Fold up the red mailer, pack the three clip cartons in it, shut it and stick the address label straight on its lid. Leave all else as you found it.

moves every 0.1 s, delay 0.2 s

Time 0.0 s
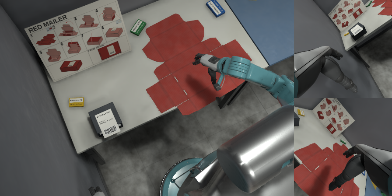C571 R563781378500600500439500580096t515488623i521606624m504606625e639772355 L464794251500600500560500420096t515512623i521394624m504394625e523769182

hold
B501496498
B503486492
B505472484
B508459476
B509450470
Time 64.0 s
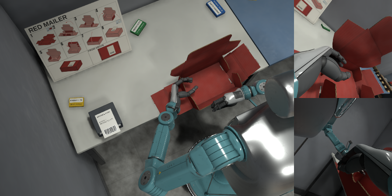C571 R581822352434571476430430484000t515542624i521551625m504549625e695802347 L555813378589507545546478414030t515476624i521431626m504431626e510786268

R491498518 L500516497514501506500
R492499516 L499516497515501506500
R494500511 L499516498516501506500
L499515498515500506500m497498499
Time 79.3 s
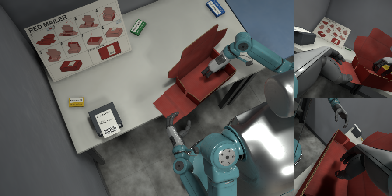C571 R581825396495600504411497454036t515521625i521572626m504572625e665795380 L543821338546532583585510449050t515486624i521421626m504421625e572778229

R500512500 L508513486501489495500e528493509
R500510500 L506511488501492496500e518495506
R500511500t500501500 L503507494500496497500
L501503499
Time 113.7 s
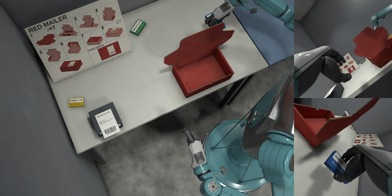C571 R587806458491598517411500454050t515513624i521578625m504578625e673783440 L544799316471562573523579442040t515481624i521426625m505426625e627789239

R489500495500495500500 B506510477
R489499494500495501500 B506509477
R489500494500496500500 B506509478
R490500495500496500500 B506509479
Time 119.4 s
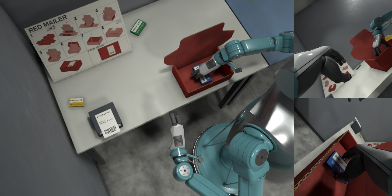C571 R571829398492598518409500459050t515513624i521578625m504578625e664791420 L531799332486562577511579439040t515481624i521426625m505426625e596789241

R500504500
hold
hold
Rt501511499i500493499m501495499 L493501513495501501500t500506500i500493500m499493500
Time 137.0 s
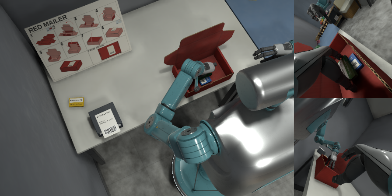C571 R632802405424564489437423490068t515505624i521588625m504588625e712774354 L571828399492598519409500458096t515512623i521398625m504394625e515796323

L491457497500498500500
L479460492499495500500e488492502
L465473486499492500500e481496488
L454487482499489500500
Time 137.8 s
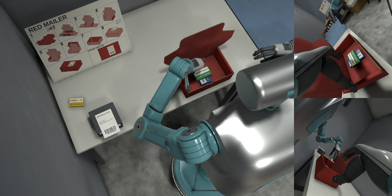C571 R632802405424564489437423490068t515505624i521588625m504588625e712774354 L551808391489598517417500445096t515512623i521398625m504394625e502792318

L449501481499488500500
L448501482499488500500e482490463
L447500483499488501500
L447500486500488501500
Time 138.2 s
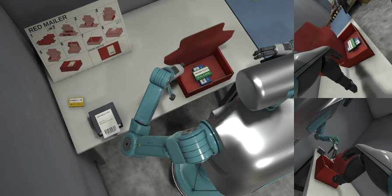C571 R632802405424564489437423490068t515505624i521588625m504588625e712774354 L529808383487598515428501431096t515512623i521398625m504394625e491789302

L447501488500487500500
L446501490499487500500
L445500491499488500500
L445500492500488500500e493488483
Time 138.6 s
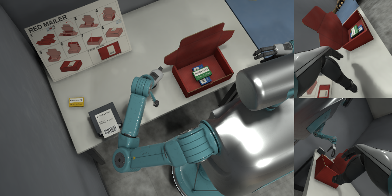C571 R632802405424564489437423490068t515505624i521588625m504588625e712774354 L507808377485598512441501419096t515512623i521398625m504394625e485783287

L445500492500488500500e495490486
L446500492500488500500
L446500492500488500500
L446500492500488500500
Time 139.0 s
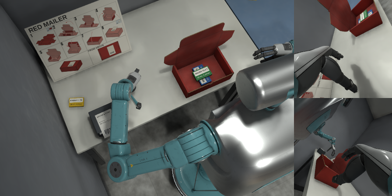C571 R632802405424564489437423490068t515505624i521588625m504588625e712774354 L483808374484598508457500410096t515512623i521398625m504394625e481777280

L445500492500487501500
L445500492499487501500
L445500492499488500500
L446500492500488500500
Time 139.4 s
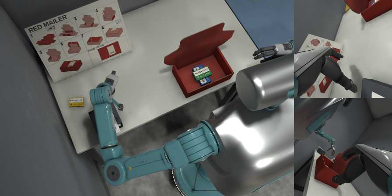C571 R632802405424564489437423490068t515505624i521588625m504588625e712774354 L460808370483598505473501404096t515512623i521398625m504394625e479773278

L446500492500488501500
L448504492500488501500
L451512493500489500500
L462523494500491500500
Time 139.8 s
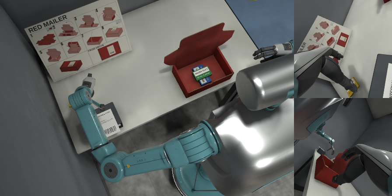C571 R632802405424564489437423490068t515505624i521588625m504588625e712774354 L437808367483599502491500400096t515512623i521398625m504394625e476770282

L477531497500495501500
L490533499499498501500
L497530500499499501500
L500522500
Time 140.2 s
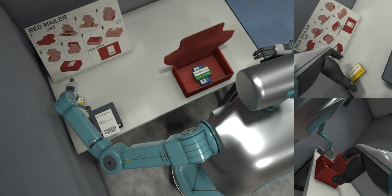C571 R632802405424564489437423490068t515505624i521588625m504588625e712774354 L421816364483599500503500400096t515512623i521398625m504394625e475771289

hold
hold
L500500500
hold
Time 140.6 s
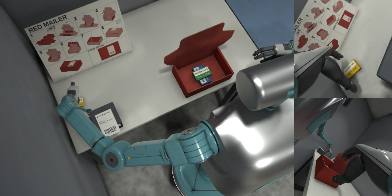C571 R632802405424564489437423490068t515505624i521588625m504588625e712774354 L420825364483599499504500400096t515512623i521398625m504394625e477773291

L500504501t500491501i501503500m500505500
L500509502i501503500
L499513502t500492501i500501500m500505500
L499512501t500494500m500505500
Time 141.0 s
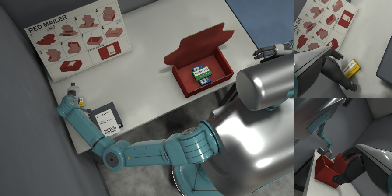C571 R632802405424564489437423490068t515505624i521588625m504588625e712774354 L420827364483598499504500400093t515507624i521402626m504396625e477774291

L500511500t500495500i500496498m500505500
L501511500t500495500i500495498m500505500
L500508500t500495500i500491498m500505500
L500504500t500495500m500505500
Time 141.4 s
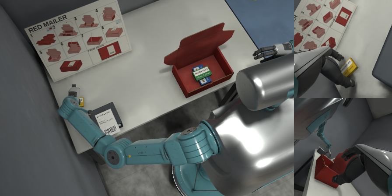C571 R632802405424564489437423490068t515505624i521588625m504588625e712774354 L420832365483598499504500400080t515499624i521405627m504403625e478775294

Lt500495500m500505500
Lt500495500m500505500
Lt500495500m500505500
Lt500495500m500505500
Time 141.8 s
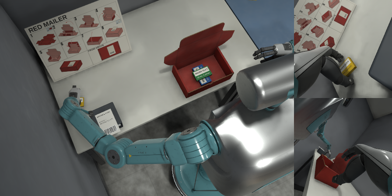C571 R632802405424564489437423490068t515505624i521588625m504588625e712774354 L420833365483598499504500400076t515495624i521399626m504409625e479776294

Lt500495500m500505500
Lm500505500
Lt500496500m500505500
Lt501496500m500505500
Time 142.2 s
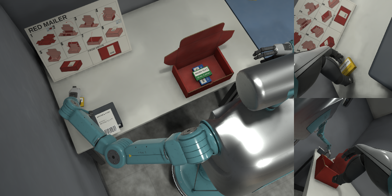C571 R632802405424564489437423490068t515505624i521588625m504588625e712774354 L420833365483598499504499400070t515491624i521398625m504415625e479776294

Lt501496500m500505500
Lm500505500
Lt500496500m500505500
Lm500505500
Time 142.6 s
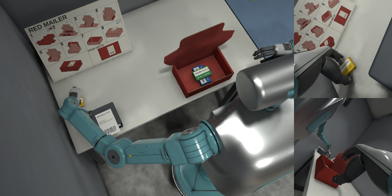C571 R632802405424564489437423490068t515505624i521588625m504588625e712774354 L420833365483598499504499400064t515489624i521398625m504421625e479776294

Lm500505500
Lt501496500m500505500
Lm500505500
Lm500505500
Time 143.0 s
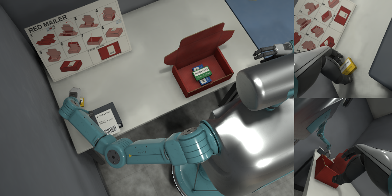C571 R632802405424564489437423490068t515505624i521588625m504588625e712774354 L420833365483598499504499400060t514487624i521398625m504427625e479776294

Lt501501500m500501499
Lt501493500i500503501m500502499
L500499500t501485498i500509502m500504498
L500496500t502478497i500512503m500507498
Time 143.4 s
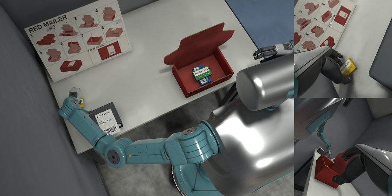C571 R632802405424564489437423490068t515505624i521588625m504588625e712774354 L420833365483598499504499400058t515487624i521398625m504430625e479776294

L499489500m500508498
L499482500t500484497i500508501m500513497
L500478500i500506500m500515496
L500477500t498487497m501517495
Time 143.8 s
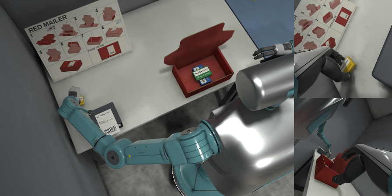C571 R632802405424564489437423490068t515505624i521588625m504588625e712774354 L420830365483598499504499400046t517478624i520409628m504426626e478775294

L500482500t497486497i500502499
L500491500
hold
hold
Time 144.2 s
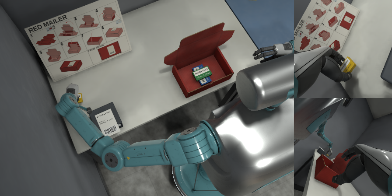C571 R632802405424564489437423490068t515505624i521588625m504588625e712774354 L420822365482598499504499400043t517479624i520415628m504427626e476772291

hold
L501488500
L503475501
L511467504500503500500
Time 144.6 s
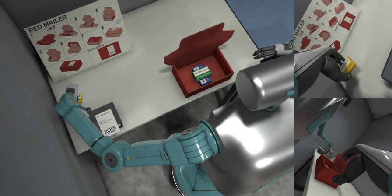C571 R632802405424564489437423490068t515505624i521588625m504588625e712774354 L420821365483598499504499400043t516479624i520416627m504427626e476772291

L522468507500506500500
L534477510500509500500t497484496m501517495
L543489513500511499500
L547497514500512499500
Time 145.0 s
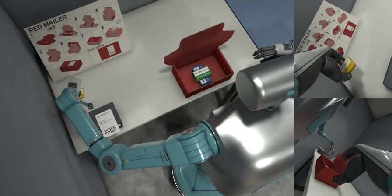C571 R632802405424564488437423490068t515505624i521588625m504588625e712774354 L426808367482598500499500400043t516479624i520416627m504427626e475769288

L547499515500512499500
L547500515500512499500
L546500514501512499500
L543500513501511500500
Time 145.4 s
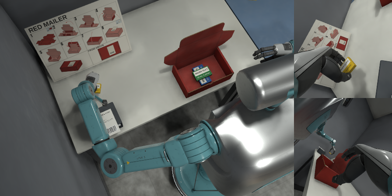C571 R632802405424564489437423490068t515505624i521588625m504588625e712774354 L446806373483598503482499402043t515479624i520416627m504427627e476771285

L539500512500510500500
L534500510500509499500
L529500509500508499500
L524500508500506500500
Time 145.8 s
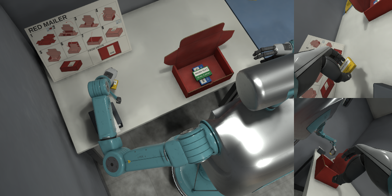C571 R632802405424564489437423490068t515505624i521588625m504588625e712774354 L464807378483598506467500406043t515479624i520416627m504427627e478774286

L518500506500505500500
L510500503
hold
Lt497485497
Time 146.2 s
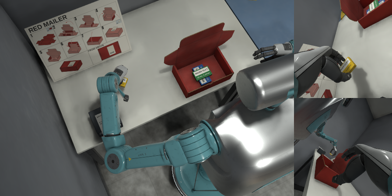C571 R632802405424564488437423490068t515505624i521588625m504588625e712774354 L473807381484598507459500409043t515479624i520416627m504427627e479776288

L500500500
B500499500
B493493499
B481484498
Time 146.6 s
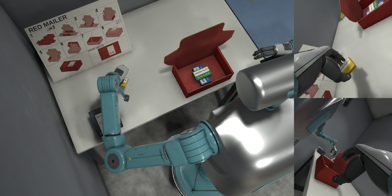C571 R632802405424564489437423490068t515505624i521588625m504588625e712774354 L473807381484598507458500409043t514480624i520416627m504427627e479776289

B471476497
B469473497
B475478498
B486488499
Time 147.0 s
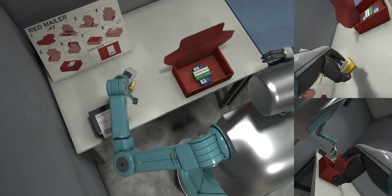C571 R646802398424564489437423490068t515505624i521588625m504588625e725773348 L487806376484598507458500409043t514480624i520416627m504427627e491776284

hold
hold
hold
hold
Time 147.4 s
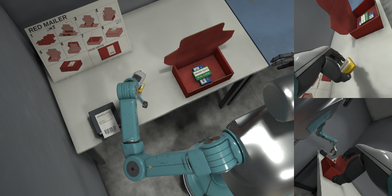C571 R650802397424564489436423491068t515505624i521588625m504588625e729774346 L491807375484598507458500409043t514480624i520416627m504427627e496776282

hold
hold
L512500504500503500500
L527500508500507500500
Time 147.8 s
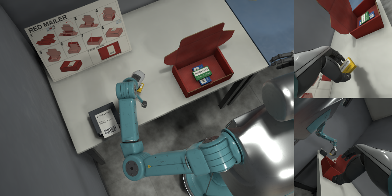C571 R650802397424564489436423491068t515505624i521588625m504588625e729774346 L491807375484598507458500409043t514480624i520416627m504427627e496776282

L539500511500510500500
L544500513500511500500
L548500515500512500500
L549500515500513500500
